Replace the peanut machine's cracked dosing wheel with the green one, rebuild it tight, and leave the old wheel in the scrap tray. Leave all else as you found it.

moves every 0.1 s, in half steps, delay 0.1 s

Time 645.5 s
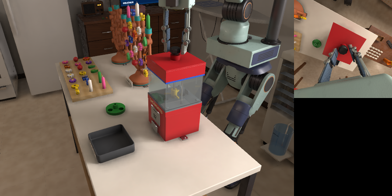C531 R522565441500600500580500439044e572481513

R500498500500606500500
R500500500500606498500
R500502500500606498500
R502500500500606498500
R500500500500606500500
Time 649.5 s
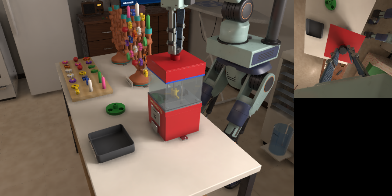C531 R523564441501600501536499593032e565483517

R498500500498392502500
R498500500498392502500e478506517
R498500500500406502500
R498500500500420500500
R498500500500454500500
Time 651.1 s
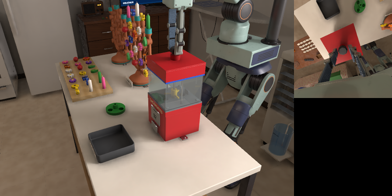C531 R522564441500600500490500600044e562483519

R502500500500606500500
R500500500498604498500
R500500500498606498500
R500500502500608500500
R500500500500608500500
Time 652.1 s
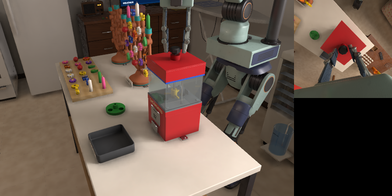C531 R523564441500600500594500466044e571481514

R500500498498606498500
R500500500500606500500
R500498500500606500500
R500500500500606500500
R500500500498606498500
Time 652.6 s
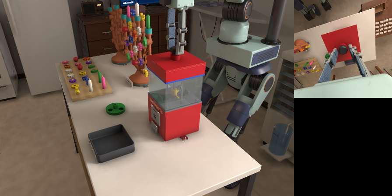C531 R522564441500600500521500402044e575481511

R500500500498604498500
R500500500500606500500
R500500500500606500500
R500500500500608498500
R500500500500606498500
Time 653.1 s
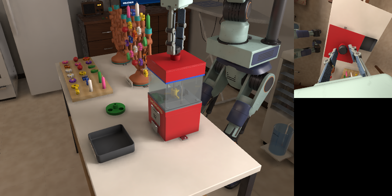C531 R522564441500600500429500430044e578481508

R500502500500604500500
R502500500500596500500
R500500500500578500477
R500500500500552500500
R500500500500526500500
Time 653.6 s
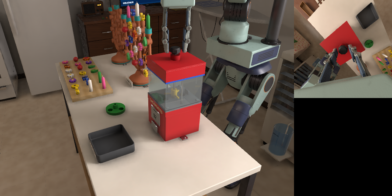C531 R522564441500600500400500508042e581482506

R500500500500506500500
R500500500500490500500
R500500500500464500500
R500500500500440500500
R500498500500418500500
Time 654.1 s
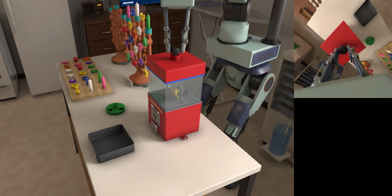C531 R523564441500600500400500497032e580481507

R500498500500400500500
R500498500500394502500
R500498500500392502500
R500498500500392502500
R500496500500394500500
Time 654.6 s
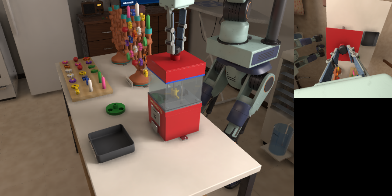C531 R523564441500600500445500416032e577481509

R500496500500394500500
R500496500500392502500
R500496500500394502500
R500496500500392502500
R498496500500394502500
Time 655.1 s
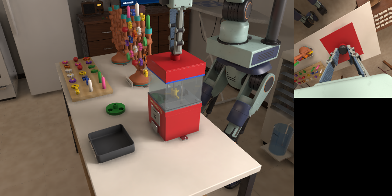C531 R523564441500600500542500409032e573481512

R498496500500394502500
R500494500500394502500
R500494500500394502500
R500494500500394502500
R500494500500392504500
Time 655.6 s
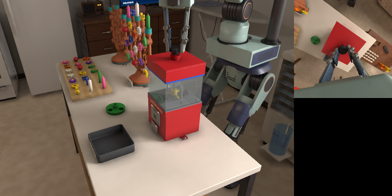C531 R523564441501600500599499488032e569482514

R500494500498392504500
R498494500498394502500
R498494500498394502500
R498494500498392502500
R500492500498392502500
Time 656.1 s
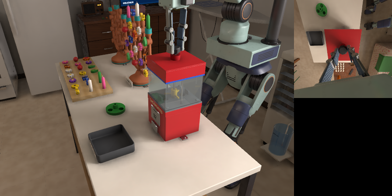C531 R523564441501600501563499578032e565483517

R500494502498394502500
R500502502500404502500
R500502500502422500500
R500500500502454500500
hold
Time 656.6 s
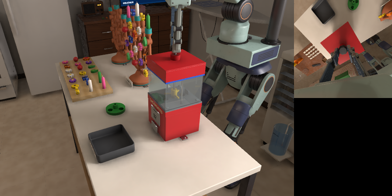C531 R523563441500600500482500598032e562483519

R500502502500498500500
hold
R500500500
R500492500
R500488500
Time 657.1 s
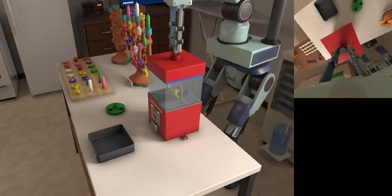C531 R523563441500600500480500598032e563483519

R500484500
R498484498
R488486497
R473492495500502500500
R453498491
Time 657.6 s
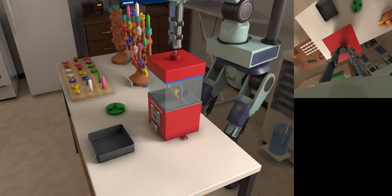C531 R521559441500600500480500598032e561484518

R438504487500504500500
R426514484
R422524485500504500500
R428538486
R432552486498504502500
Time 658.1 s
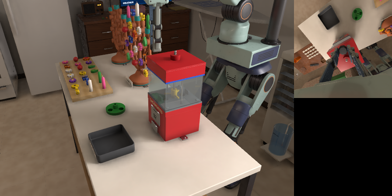C531 R502563437501600500483500599032e550498509

R442568489
R450584490500504502500
R459598491
R467608492
R475606495
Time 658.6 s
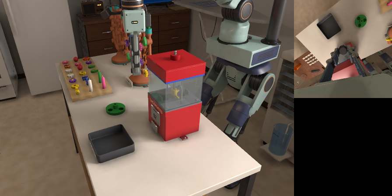C531 R488585435501600501486499599032e541512503

R484610498
R490614499498502500500
R496610498
R500608500
R502600500
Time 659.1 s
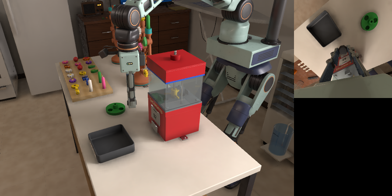C531 R485616434501600500487500599032e536523501

R500584498
R500572500
R498556500
R500540500
R500522500
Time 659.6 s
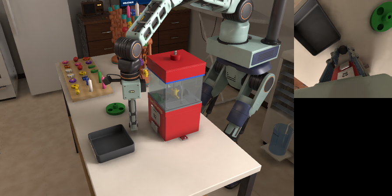C531 R485636434501600500487500599032e533532499

R500512500
R500506500
hold
hold
R500500500
R500498500500500500517
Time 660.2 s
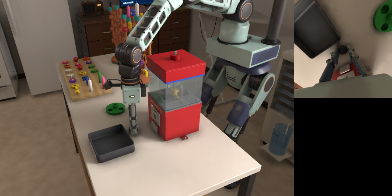C531 R485638434500600500487500599032e533533499

R500496500
hold
hold
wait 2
R500498500e496502504
R500490500e497496506
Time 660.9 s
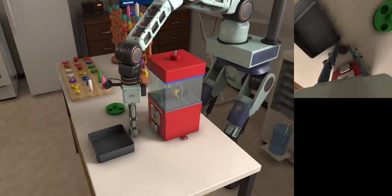C531 R485638434500600500487500599049e533532499

R500480500e500490504
R500462498e505480505
R502448500
R500428502
R500414500
